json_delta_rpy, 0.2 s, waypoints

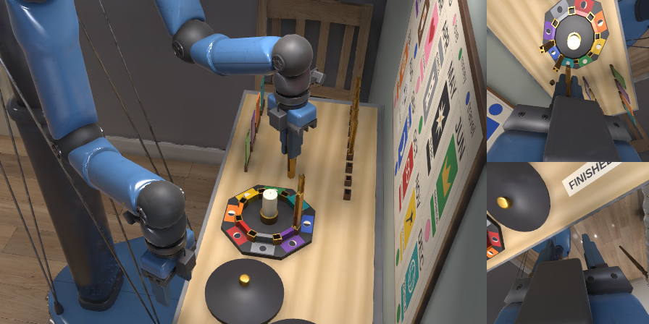R 309 -410 116, 0 0 -100, -34 -94 0, 54. L 483 -97 203, 5 -3 -100, -75 66 -6, 10. Base. Camera 544 -963 989, -13 71 -69, 98 18 0

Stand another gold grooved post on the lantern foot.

{"right": {"position": {"x": 0.2, "y": -0.4, "z": -0.3}}, "left": {"position": {"x": -16.0, "y": -48.2, "z": -1.3}, "rotation": {"roll": 1.5, "pitch": 2.0, "yaw": -13.0}, "grip": 0.00}, "base": {"forward": 0.2, "left": 0.1, "turn_left": 0.0}}
